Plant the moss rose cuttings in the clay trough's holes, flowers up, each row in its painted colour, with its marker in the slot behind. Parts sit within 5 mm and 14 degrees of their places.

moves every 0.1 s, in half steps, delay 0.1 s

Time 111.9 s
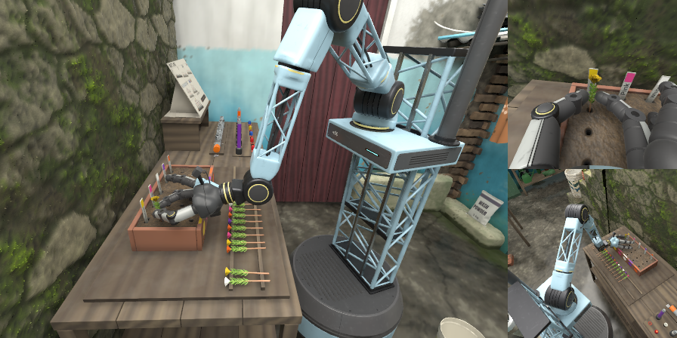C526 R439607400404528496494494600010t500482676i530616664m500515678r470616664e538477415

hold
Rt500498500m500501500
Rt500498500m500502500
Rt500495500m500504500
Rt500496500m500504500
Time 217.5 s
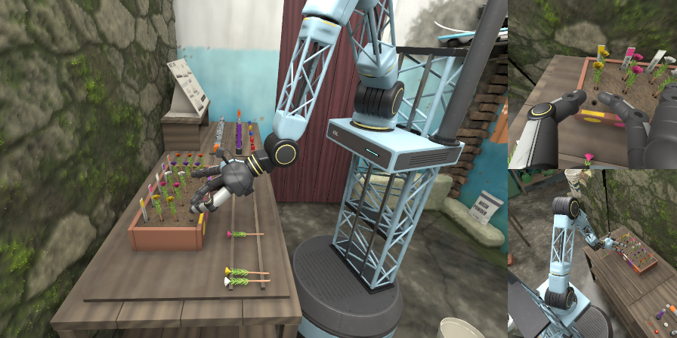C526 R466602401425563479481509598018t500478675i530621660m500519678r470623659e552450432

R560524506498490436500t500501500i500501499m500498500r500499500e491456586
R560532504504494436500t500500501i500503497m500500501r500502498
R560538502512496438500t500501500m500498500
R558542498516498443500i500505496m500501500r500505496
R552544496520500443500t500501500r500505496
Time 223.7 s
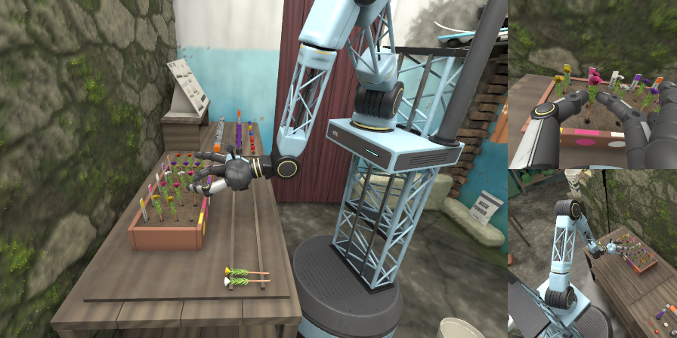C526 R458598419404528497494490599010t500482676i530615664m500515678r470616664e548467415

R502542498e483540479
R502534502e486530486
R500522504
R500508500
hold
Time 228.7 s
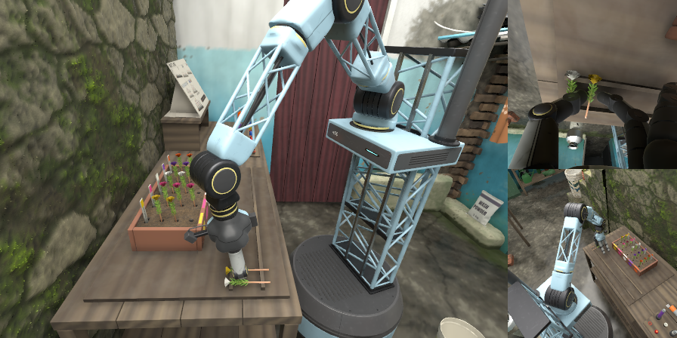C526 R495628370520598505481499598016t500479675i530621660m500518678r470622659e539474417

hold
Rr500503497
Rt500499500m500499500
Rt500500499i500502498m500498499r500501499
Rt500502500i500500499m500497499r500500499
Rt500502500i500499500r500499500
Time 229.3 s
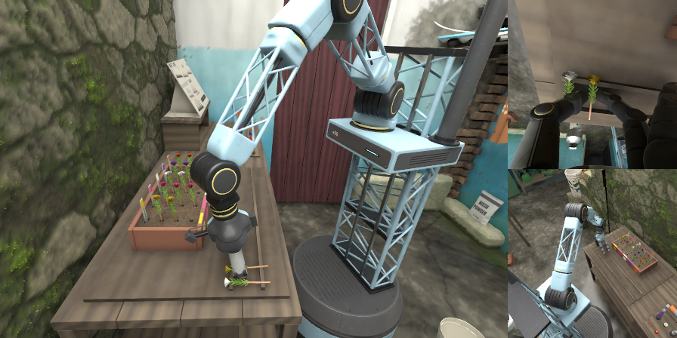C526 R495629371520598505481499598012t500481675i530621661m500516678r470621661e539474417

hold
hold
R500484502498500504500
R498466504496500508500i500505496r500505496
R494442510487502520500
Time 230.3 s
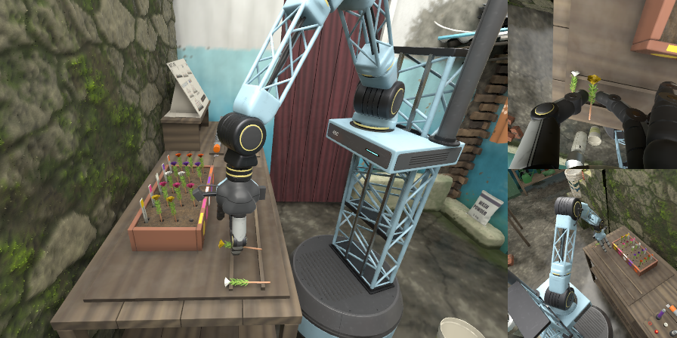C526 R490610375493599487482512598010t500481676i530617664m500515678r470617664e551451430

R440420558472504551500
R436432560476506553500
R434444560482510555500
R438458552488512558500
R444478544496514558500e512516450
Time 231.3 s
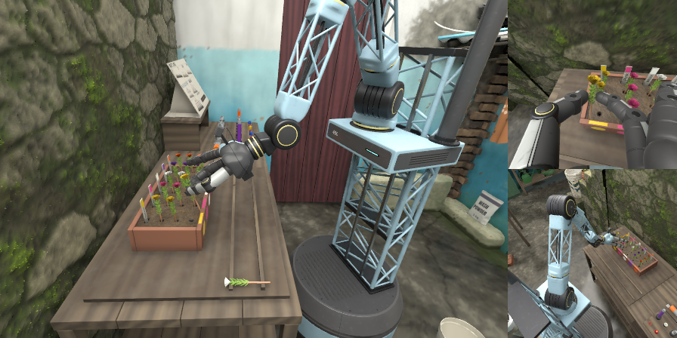C526 R461587399414547480482510598010t500481676i530617664m500515678r470617664e557447431

R494536502519516531500e485582413
R498520498511510516500
R500510498504504506500
hold
hold
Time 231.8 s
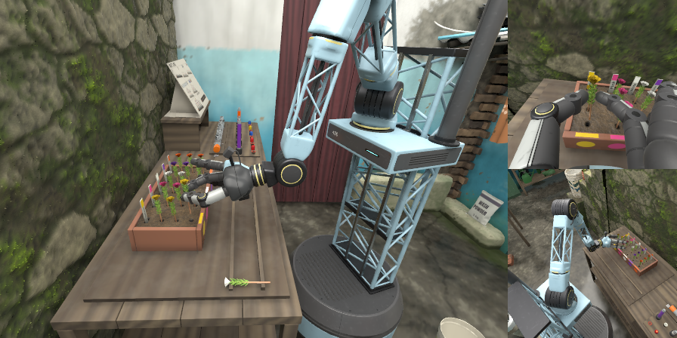C526 R459593401404528496494494600010t500481676i530617664m500515678r470617664e553462416

hold
hold
R500502500
hold
hold
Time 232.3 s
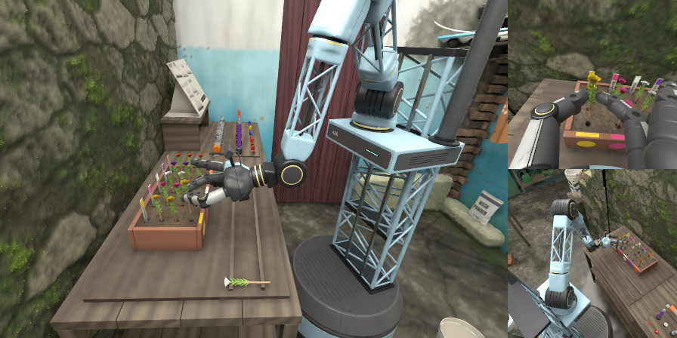C526 R459594400404529496494494600010t500481676i530617664m500515678r470617664e553462416

hold
R500510502498500500500
R500520502
R500532502498502500500
R502536500
R502540500
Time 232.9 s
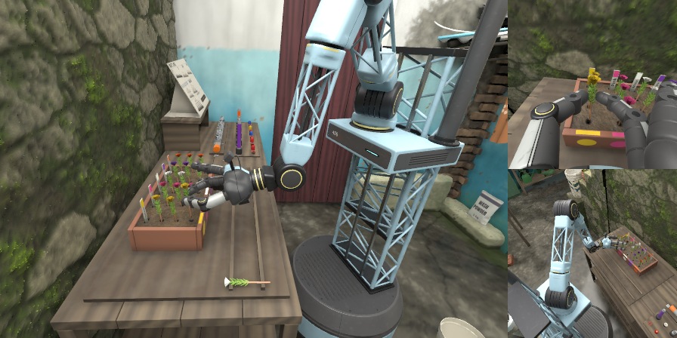C526 R459598401404529496495495600010t500481676i530617664m500515678r470617664e550467413

R502538502
R502532502
R500520500
R500510500
hold
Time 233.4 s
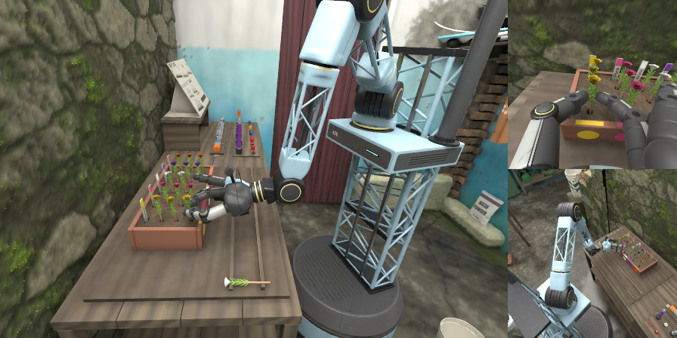C526 R459606401404528496495495600010t500481676i530617664m500515678r470617664e548473410

hold
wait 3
R500498502
hold
hold
hold
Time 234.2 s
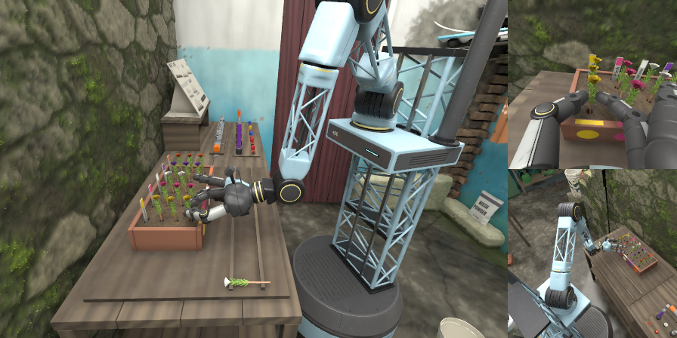C526 R459606401404529496495495600010t500481676i530617664m500515678r470617664e547473410

Ri500501499m500499500r500501499
Rt500499500i500501500m500499500r500501500
Rm500501500
Ri500501499r500501499
Rt500499500m500502500
Rt500498500i500499501m500502500r500499501
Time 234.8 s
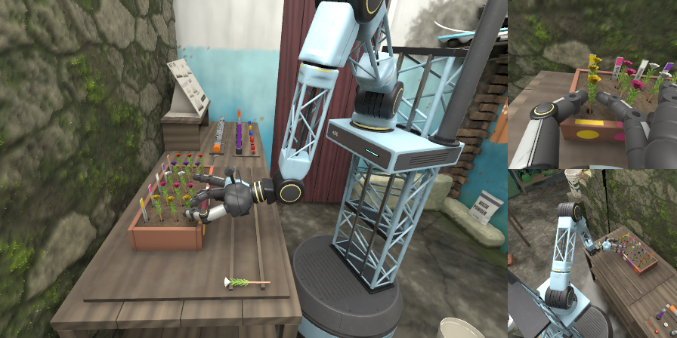C526 R459606401404529496495495600012t500480676i530617664m500516678r470617664e547473410

Rt500497500i500501500m500503500
Rt500497500i500504497m500503500r500504497
Ri500505495m500503500r500506495
Ri500506495r500507494
R506496500
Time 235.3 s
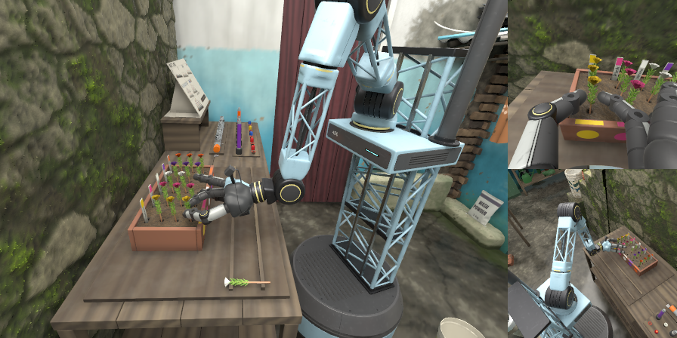C526 R459606401404529496495495600019t500477676i530619662m500520678r470620661e547473410

R518492501r500503497
R532484501496498494500i500504497
R542474501490496486500
R538476497485492471500r500504497
R528488487478486455500e507412592
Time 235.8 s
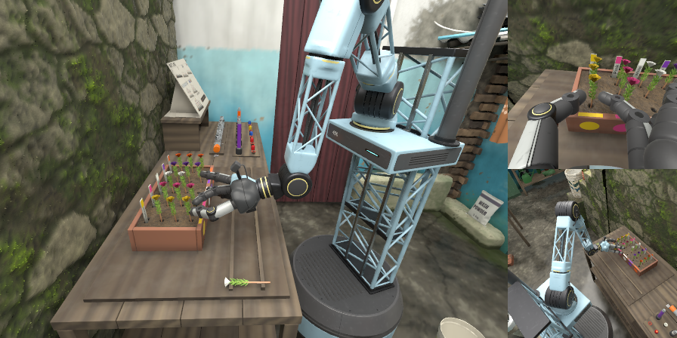C526 R467603401407535493492500600020t500477676i530624658m500521678r470621660e551463417

R525500475476484445500t500502500m500498500r500503497
R529508465480484441500t500502499i500498502m500497499r500499501
R536514453484486439500t500502500i500501500m500499500r500501500
R538520443492488440500t500502499i500499500m500498499r500499501
R540524437498488442500i500497502r500498502
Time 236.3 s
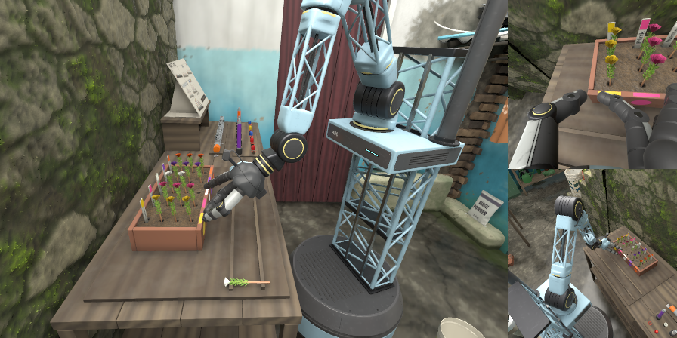C526 R474604393431567475487522597017t500479676i530624658m500519677r470624657e550449436

R540526433504488446500i500500499m500499500r500499500
R536526437508492452500t500501500i500502498m500499500r500499500
R536526439510494454500i500503497r500499501
R536528439513494456500i500502498e521534427
R532528439517494457500m500499500r500502499e504546432
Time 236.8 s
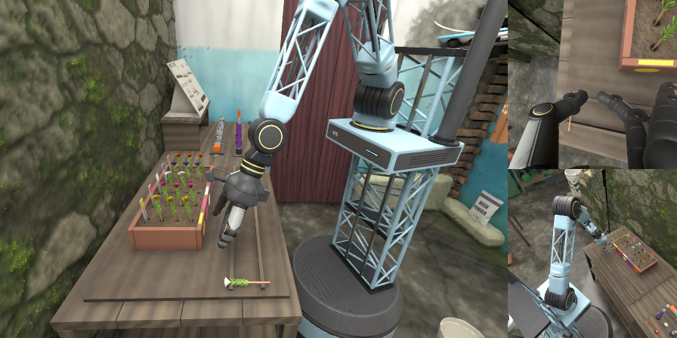C526 R486612375473593475491524597014t500480675i530618663m500518677r470618663e555451428

R528532445522494457500t500499501i500510491m500501501r500505496e482558441
R526532449525496457500r500505496e462568453
R521530457527496457500i500510492e443578464
R511522470525496463500i500505496e447576470
R505516484521498473500i500502498r500501499e463564475
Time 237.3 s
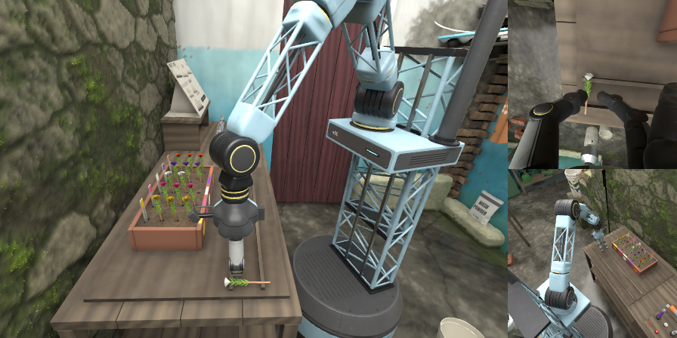C526 R494620362511599496493505600016t500479676i530624658m500518678r470623658e546469415

R502508494513498484500r500502498
hold
hold
hold
R504518496498492500500
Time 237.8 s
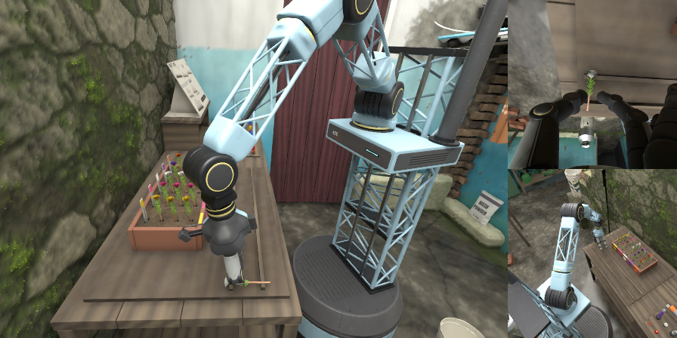C526 R495622361521598504492498600016t500479676i530625657m500518678r470623659e543474413

R504534492498486500500
R504536494500488500500
R500526498r500503497
R500514502
hold
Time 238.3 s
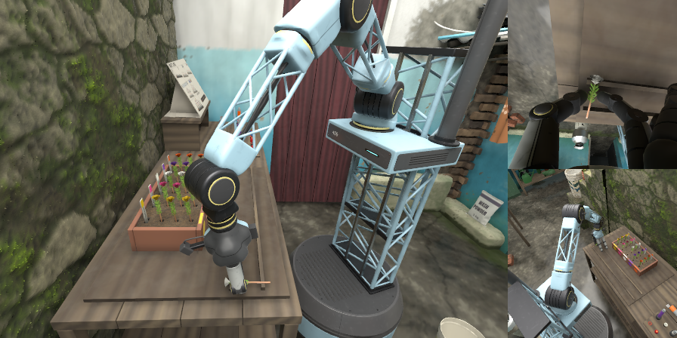C526 R495628360520598505485498599016t500479676i530625657m500518678r470623659e541478411

hold
Rt500502500m500498500r500502498
Rt500505500m500495500
Rt500502499i500497502m500497499r500501499
Rt500503499i500495504m500497499r500500499
R500502502t500503499i500494505m500497499r500499500
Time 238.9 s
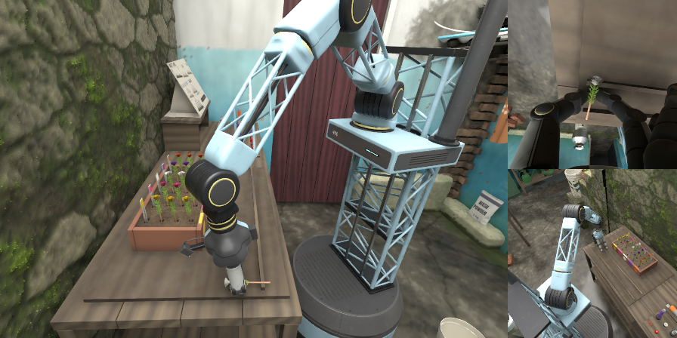C526 R495628360520598504485499599012t500481676i530624657m500516678r470621660e541478411

Ri500495504
R500502502500500500500i500496504r500502499
Ri500497503
hold
R500498502i500501499
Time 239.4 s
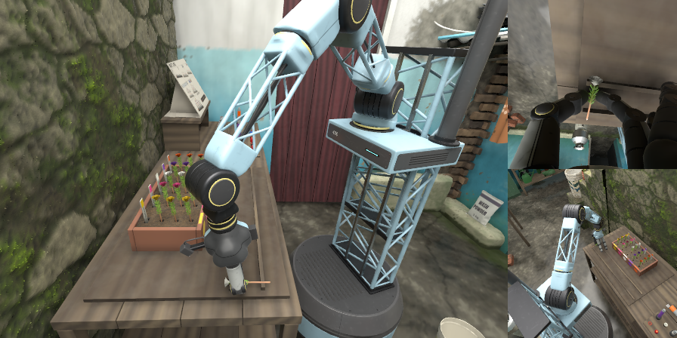C526 R495629360520598504484499599011t500481676i530617663m500515678r470619662e541478411

R500486504r500499501
R496470508500502502500
R487448530494504510500i500500499
R478434553485504520500i500498501r500500499
R470434573479508531500i500497502r500501499e540396567
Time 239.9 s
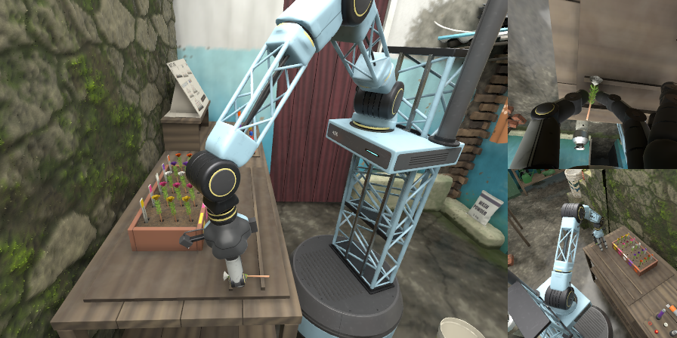C526 R494623362518598502486500599010t500482676i530618662m500516678r470619662e543473414

R467444581477510537500e544400572
R463450589479510541500
R457450599481510543500
R454450604482508545500
R454454603484508545500
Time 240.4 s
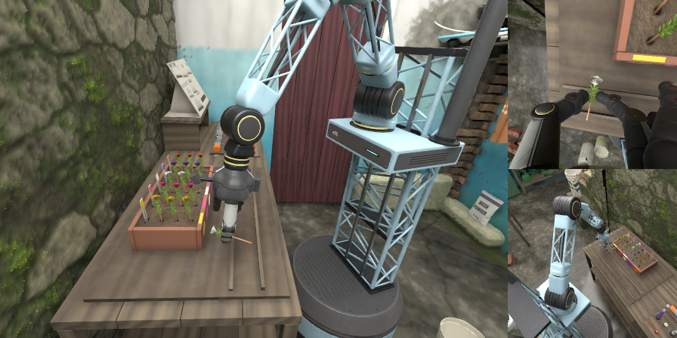C526 R483607387480596481491517598010t500482676i530615664m500516678r470616664e553445439

R454460603488508546500
R452462604492508546500
R452466602496508550500e509484528
R452470602500508552500
R455476595506508554500
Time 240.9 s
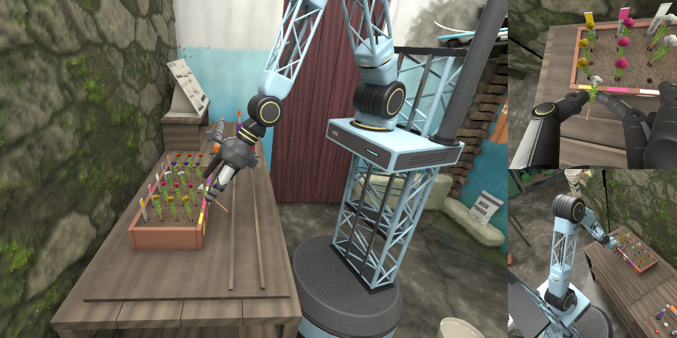C526 R469596414441577476488521597010t500482676i530615664m500516678r470616664e555438453

R457482589510510554500
R463492575514512553500
R468500561520512553500
R474508547522510551500
R483516533519510541500
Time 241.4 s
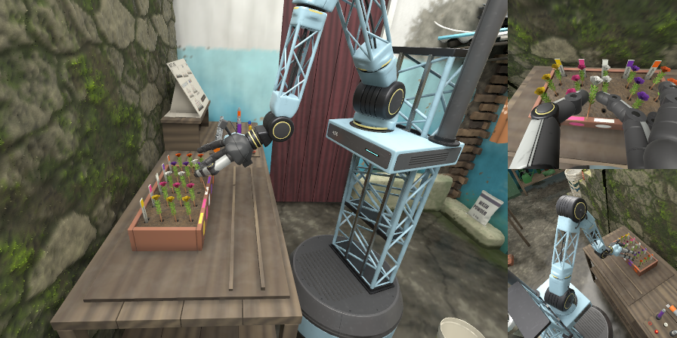C526 R459591435411544489490503599010t500482676i530615664m500516678r470617664e546451438

R489518522513508528500
hold
hold
hold
hold
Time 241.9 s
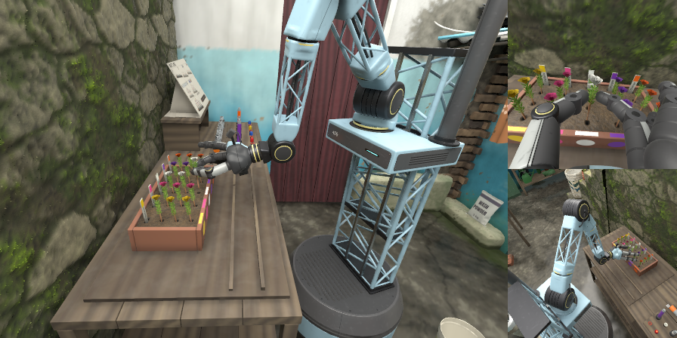C526 R457594439404529496494494600010t500482676i530615664m500516678r470617664e541460431

hold
hold
R498502500
hold
hold
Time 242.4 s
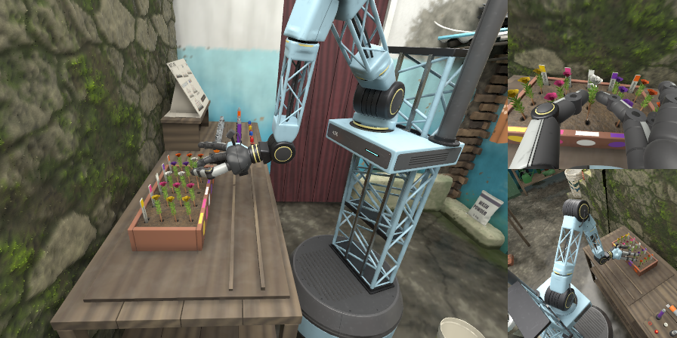C526 R457594439404529496494494600010t500482676i530615664m500516678r470617664e541460430

hold
R500508500506500502500
R500520500510500502500e495524472
R500532498508500500500e489534470
R500538500
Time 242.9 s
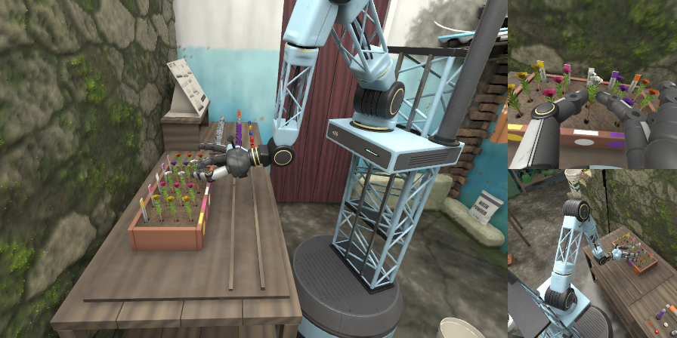C526 R457598439404529497494489599010t500482676i530615664m500516678r470617664e540464426

R502540502
R502540500
R502530500
R500520500
hold
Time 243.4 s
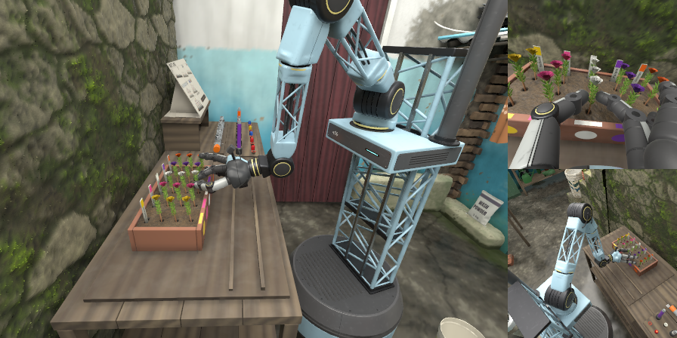C526 R457606439404529498494489599010t500482676i530615664m500516678r470617664e535472423

R500502500
hold
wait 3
R502498502
hold
hold
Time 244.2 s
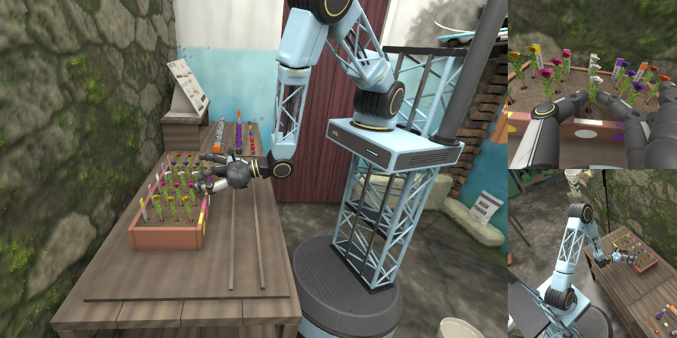C526 R457607439404529498494489599010t500482676i530615664m500516678r470617664e535473423

hold
Rt500501500r500502498
Rm500499500r500501499
Rt500499500m500501500r500501500
hold
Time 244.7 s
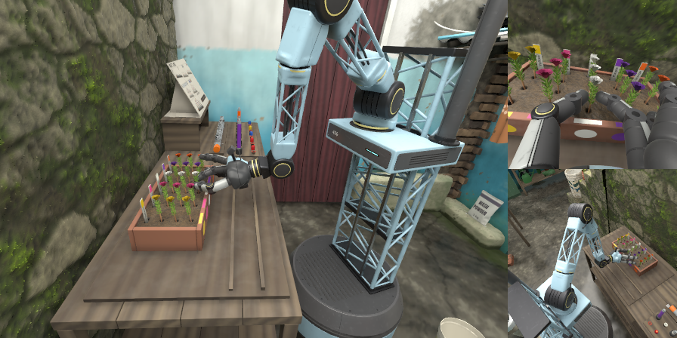C526 R457607439404529498494489599011t500482676i530615664m500516678r470615666e535473423

Rt500499500m500501500
Rt500498500m500501500r500501499
Rt500497500m500503500r500498502
Rt500496500m500504500
Rt500497500i500504497r500504497
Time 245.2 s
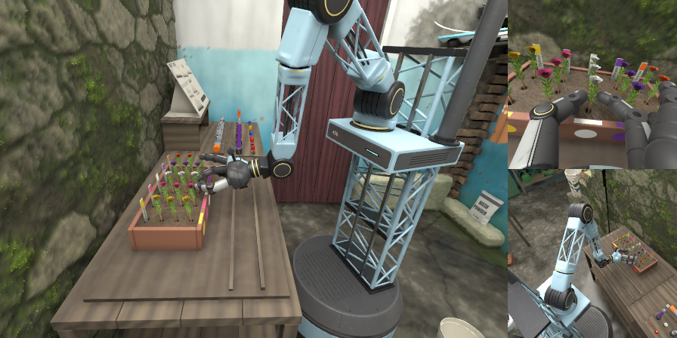C526 R457607439404529498494489599017t500479676i530615664m500519678r470616665e535473423

Ri500507495r500507494
R502500500i500508494
R510496500r500505495
R520492503i500502498r500505496
R534476503500500496500i500501499
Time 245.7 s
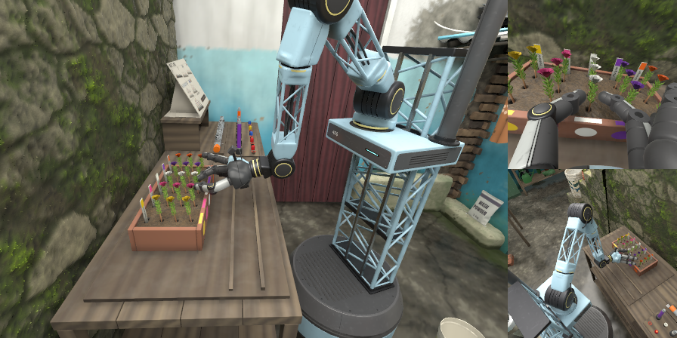C526 R459606439404529498494489599020t500477676i530624658m500521678r470619662e535472423

R544462504498500490500i500501499e543442515
R542450501497502484500i500503497r500505496e569416520
R536446501495502478500e587404527
R532442501495502476500t500498500m500502500r500502498e599400535
R532438505495502476500t500495500m500505500e605402540
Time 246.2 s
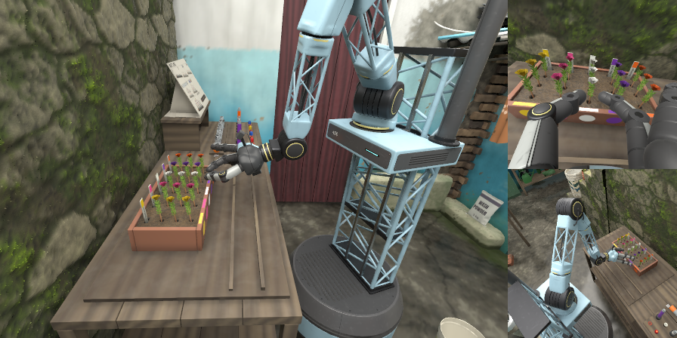C526 R470594440410543497494493600021t500477676i530622659m500521678r470625657e553451429

R532434503497502476500t500491500m500509500e610408546
R532434503497502476500t500489500i500504496m500511500e610416552
R532434503497502478500t500490500m500510500e608426556
R532434503497502480500e602434564
R532438503497500484500e588444571
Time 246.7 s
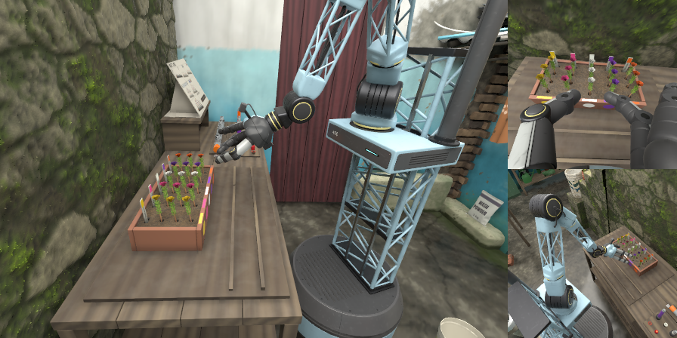C526 R478577440420560496494498600045t500465676i530622659m500534678r470624657e581430443

R530448503498500488500
R524462503
R512480498500500498500
hold
hold
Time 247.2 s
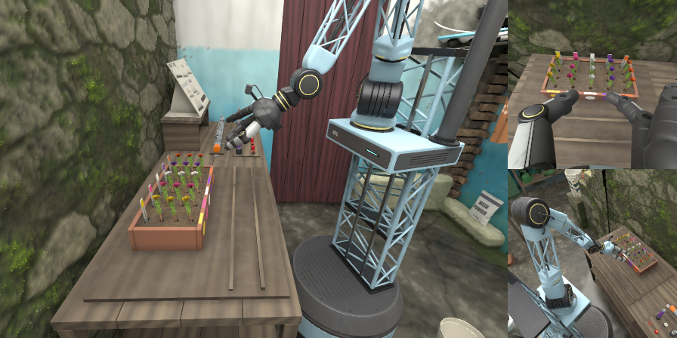C526 R484569441423564495494500600048t500463676i530622659m500535678r470624657e592423454

hold
R498498500500488496500t500503500i500502498m500497500
R492498500500478492500t500506500m500494500
R488498502500474492500
R486500498500476492500t500502499m500498499
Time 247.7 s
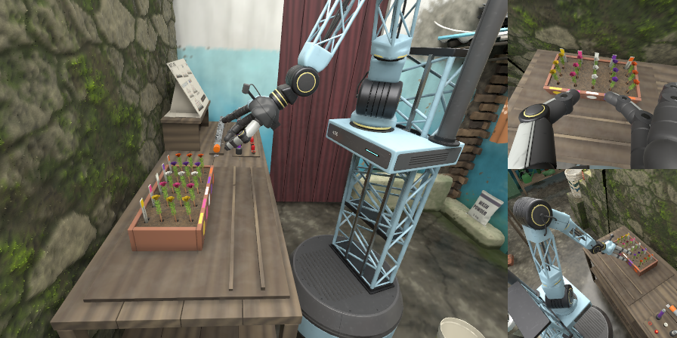C526 R482569441427567487482500598039t500467676i530621660m500530678r470624657e589422461

R486500494502478492500t500503499i500501499m500496499r500497503
R484502495502478492500t500501500i500505496m500499500r500500499e479498525
R482504495500480494500
R480506495500480494500i500504496r500501499
R478506493502480494500r500505496
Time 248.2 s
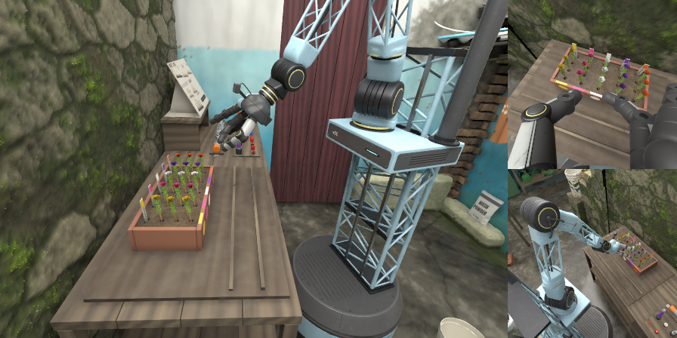C526 R478569439434571476465500594036t500469676i530624657m500529678r470621660e585422466

R476506493502480494500r500505496
R476510489502480492500r500503497
R468512487502482492500
R462514487504482492500
R461516485504486492500r500503497
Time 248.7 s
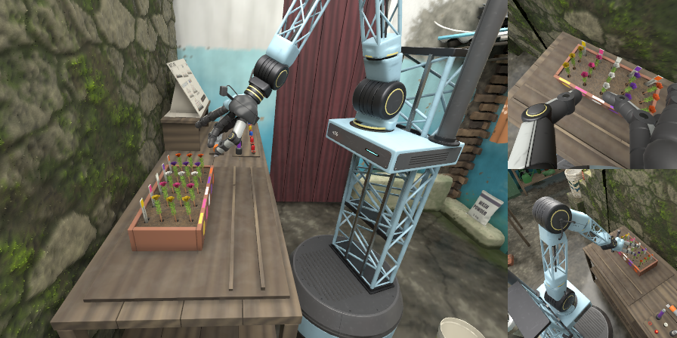C526 R470572435445576467448500585036t500469676i530625657m500529678r470622659e572424474

R457518483504492492500
R455520480504498492500
R453522478506500492500
R439528472510510492500
R415538463516528493500
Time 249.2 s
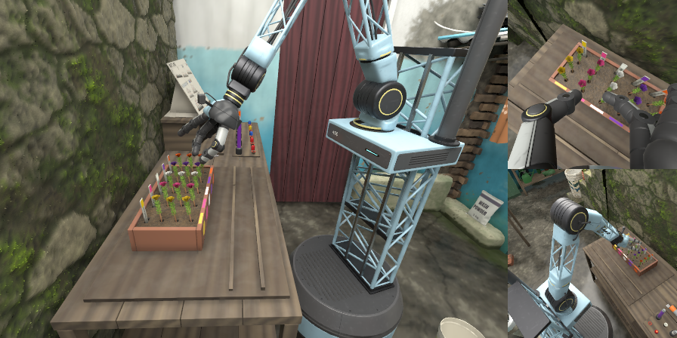C526 R459577431451581469446499584036t500469676i530625657m500529678r470623659e561429478

R415542457518534493500
R441534464516530497500
R461520481510524500500
R469516483508520502500
R467520481510520502500
